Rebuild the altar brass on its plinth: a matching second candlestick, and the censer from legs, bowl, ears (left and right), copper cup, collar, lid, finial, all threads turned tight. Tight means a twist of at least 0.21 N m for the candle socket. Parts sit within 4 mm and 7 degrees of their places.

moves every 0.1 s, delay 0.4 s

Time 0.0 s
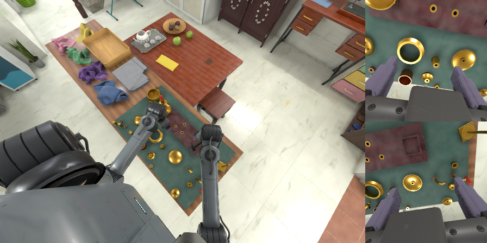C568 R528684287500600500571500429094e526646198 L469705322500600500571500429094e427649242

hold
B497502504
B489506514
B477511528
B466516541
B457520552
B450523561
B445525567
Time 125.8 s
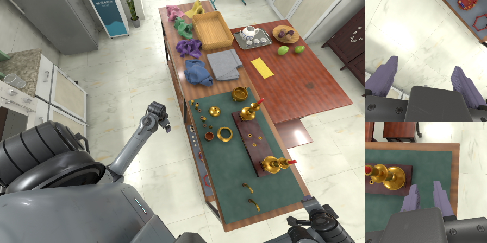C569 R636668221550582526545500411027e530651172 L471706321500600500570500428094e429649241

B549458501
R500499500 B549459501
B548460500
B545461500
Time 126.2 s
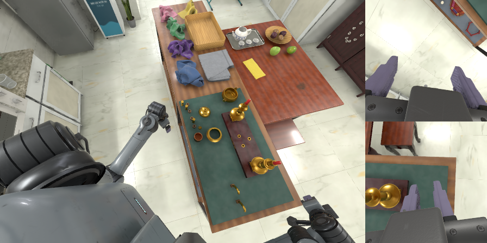C568 R640667226550582526546500411027e534650176 L474705324500600500570500429094e432649244

B540465500
B535470500
B528476500
B521482500
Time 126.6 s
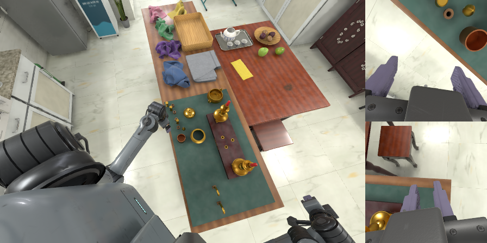C569 R636673224550582527547500412027e530656173 L470711321500600500571500429094e428655240

B512489500
hold
hold
hold
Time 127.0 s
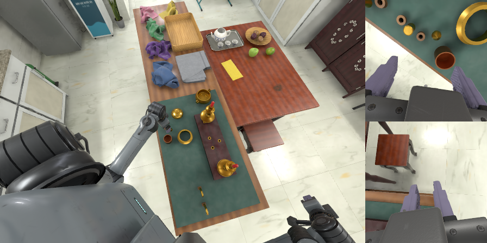C568 R638669226551582526546500411027e531652176 L473707324500600500570500428094e430651244

hold
hold
hold
L497501505500499500460
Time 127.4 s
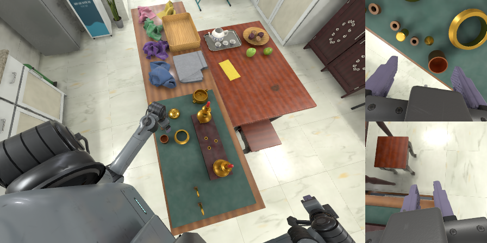C569 R640668224550582526546500411027e534651174 L475706322500600500570500428094e432650242

L494503511500498500460
L491504518500495500460
L488505523500491500500
L485507528500487500500
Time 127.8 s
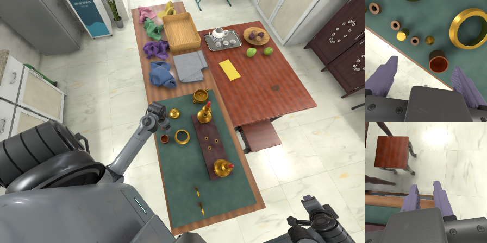C569 R640668224550582526546500411027e534651174 L475706322500600500570500428094e433650242

L483508532500484500460
L482508534500483500464
L482508534501483501500
L482508534501483501500
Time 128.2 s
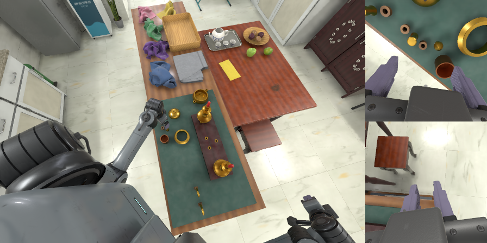C569 R640668224550582526546500411027e534651174 L471708329500600500575500434086e436651246

L481508534500483500500
L482508534500483500500
L482508534501483500500
L483507532501484500500
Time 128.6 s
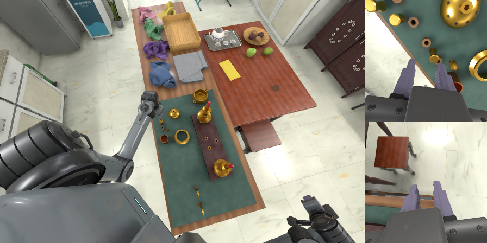C569 R640668224551582526546500411027e534651174 L464712344500600500589500455036e441652256

L484506529500485500500
L487506525500489501500
L490505520500493501500
L493503513
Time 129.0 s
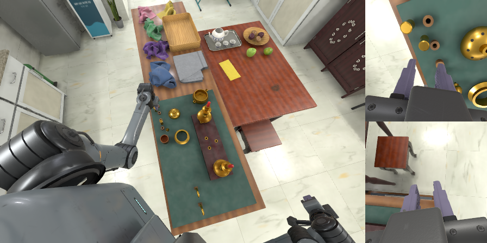C569 R640668224550582526546500411027e534651174 L456716359500600500598500480036e445651270

L495502508501499500500
L498501504
L500500501500500500500
hold
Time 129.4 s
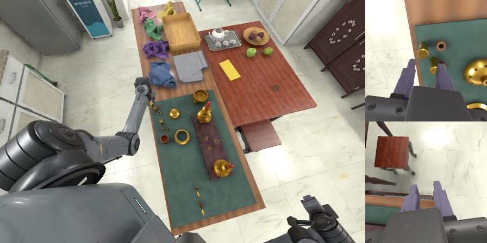C569 R640668224550582526546500411027e534651174 L450718370500600500600500498036e446648282

hold
L500506499
L500513498
L500519498
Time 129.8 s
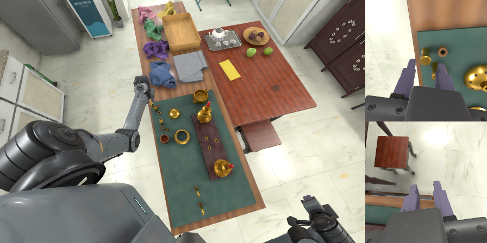C569 R640668224550582526546500411027e534651174 L448719372500600500600500499036e446647284

L500522499
L500517500
L500510501500500500464
L499505501
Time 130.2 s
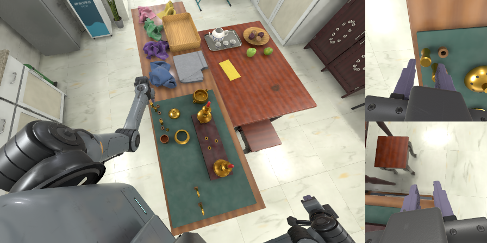C569 R640668224550582526546500411027e534651174 L448721372500600500600500499036e446647284

hold
hold
hold
hold
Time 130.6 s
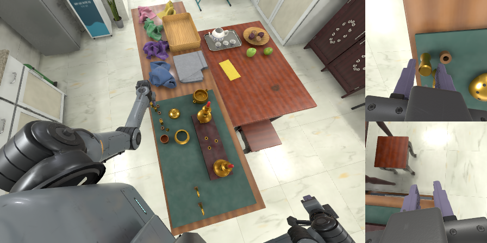C569 R640668224550582526546500411027e534651174 L448729372500600500600500499036e447646286

hold
hold
L500493500
L501484499
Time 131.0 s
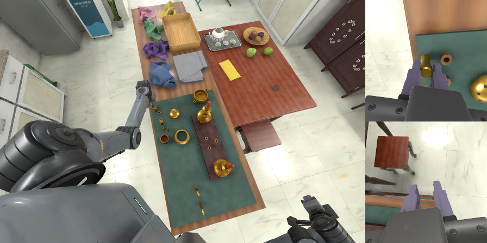C569 R640668224550582526546500411027e534651174 L448729372500600500600500499021e447646286

L505472497500501500500
L511461494500502500500
L520460489500506500500
L527466484500511500500
L533477481500515500500
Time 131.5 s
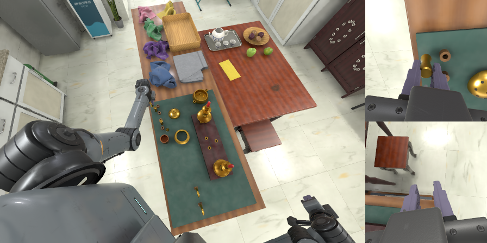C569 R640668224550582526546500411027e534651174 L449725372500600500600500498021e447647285

L536486479499517500500
L537491478499518499500
L537493479500519499500
L537496478500519500500
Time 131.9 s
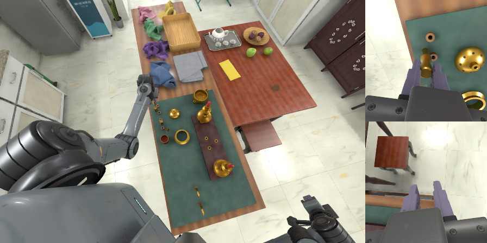C569 R640668224550582526546500411027e534651174 L458708366500600501599501486021e445649278

L537498478500519500500
L538499478500518500500
L538500478500518500500
L538501478499519500500
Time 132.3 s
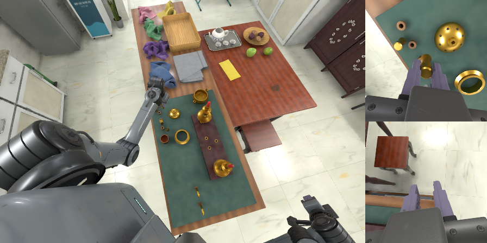C569 R640668224550582526546500411027e534651174 L475705356500600500591500459021e445650272

L538501478499519499500
L538502479500518499500
L537503479500518500500
L537503478500519500500
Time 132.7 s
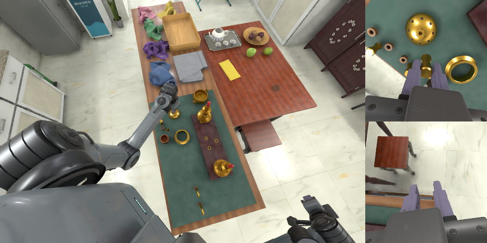C569 R640668224550582526546500411027e534651174 L491705346499600500576501435021e446651268

L537504478500519500500
L537506478500518500500
L537506479500518499500
L538506479500519499500
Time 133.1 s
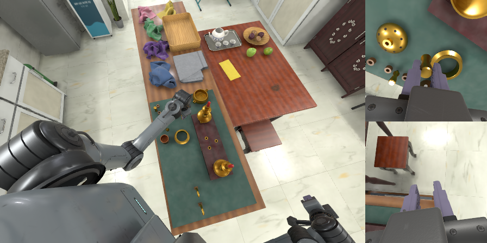C569 R640668224551582526546500411027e534651174 L508706337499600500554500416021e449651268

L537507478500519500500
L537508478500518500500
L536508479500518500500
L536509479499519500500
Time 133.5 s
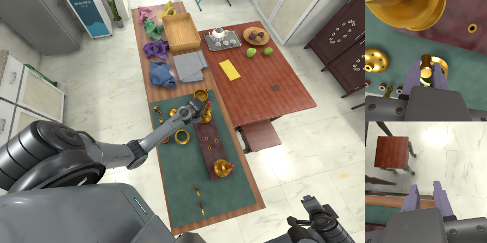C569 R640668224551582526546500411027e534651174 L525708327500600500528500404021e454650269

L537509478499519499500
L538509478500517499500
L537510478500514500500
L533510481500509500500
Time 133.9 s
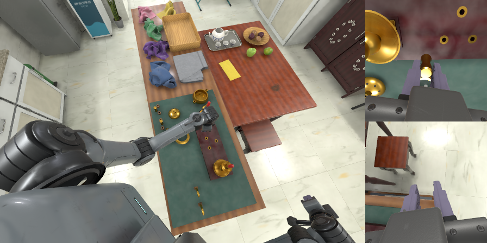C569 R640668224551582526546500411027e534651174 L541712317499600500499500400021e462648271

L527509485500505499500
L515508491
L506507496
L501504499500500500500
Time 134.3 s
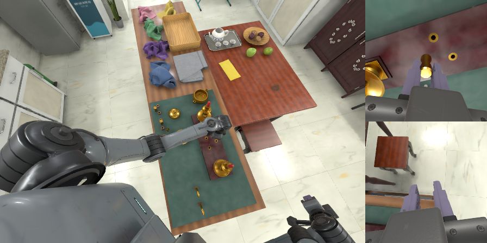C569 R640668224551582526546500411027e534651174 L558717308499600500475500403021e474643274

hold
hold
L500500500
hold
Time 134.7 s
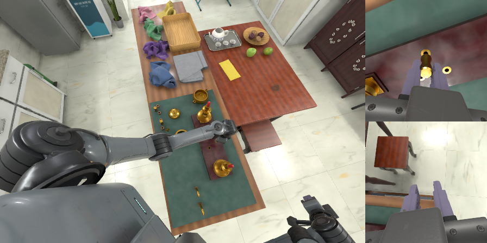C569 R640668224550582526546500411027e534651174 L563721304500600500473500404021e482639275

hold
L500504501
L500508501
L500508500
L500507500
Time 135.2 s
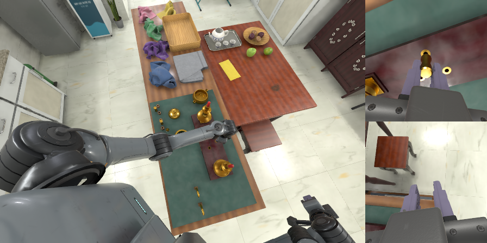C569 R640668224550582526546500411027e534651174 L563721304500600500473500404021e482639275

L500504500
L500501500
hold
hold
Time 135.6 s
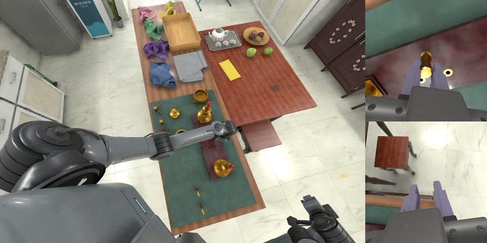C569 R640668224550582526546500411027e534651174 L563723304500600500473500404021e483638276

L501502500
L500505500
L500505500
L500504500500500500511
hold
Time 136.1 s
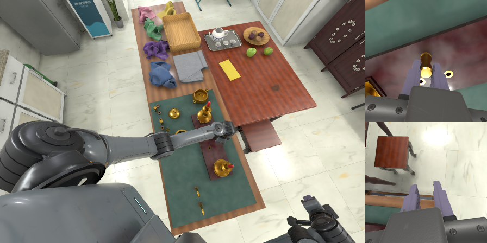C569 R640668224550582526546500411027e534651174 L563725304500600500473500404021e483638276

L500501500
hold
hold
hold
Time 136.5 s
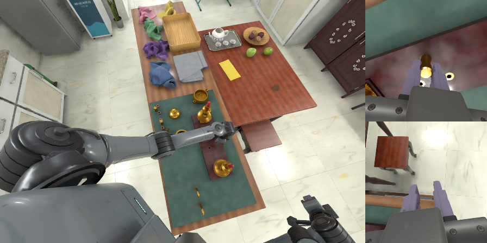C569 R640668224550582526546500411027e534651174 L564727304500600500473500404021e485637276

hold
hold
L500495500500500500504
L497490501
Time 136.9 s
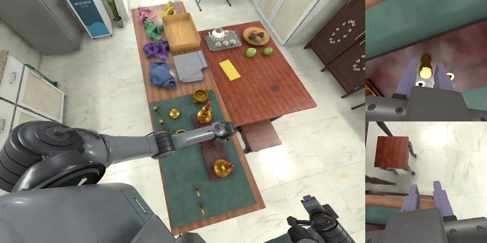C569 R640668224550582526546500411027e534651174 L564727304500600500473500404032e485637276

L486491504
L473494508500499500500
L460497512500497500500
L452498515500495500500
L449499516500493500500
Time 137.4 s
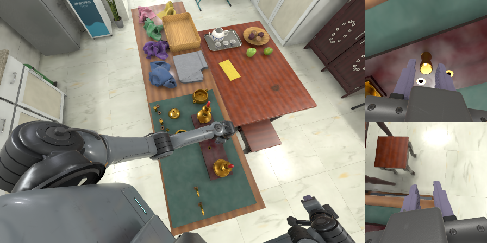C569 R640668224550582526546500411027e534651174 L563724305500600500473500404036e483638276

L448499516500493501500
L449499517500493501500
L449498518500492500500
L449498518500492500500
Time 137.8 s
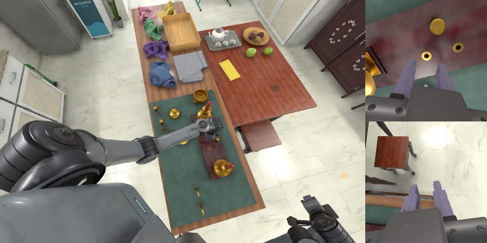C569 R640668224550582526546500411027e534651174 L544722310500600500478500402036e467646273

L450499520500493500500
L451499522500493500500
L452498524500492501500
L454498526500493501500
